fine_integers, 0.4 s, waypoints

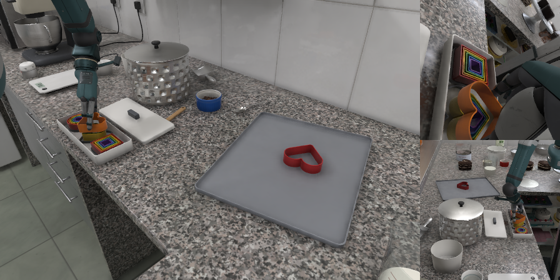R 299 332 64, -15 6 -99, -39 -92 0, 49, tips 15 3 124, 15 90 126, 6 44 69. Base. Camera 190 -519 498, 43 71 -56, 84 -53 -3
29905,33175,6387,-30399,6165,2478,4908,1510,271,12404,1503,8995,12559,643,4364,6880,0,0,0

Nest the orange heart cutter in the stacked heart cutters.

30009,33052,4881,-30387,6120,2521,3501,1520,623,12434,1526,8548,12557,641,4365,6918,0,0,0
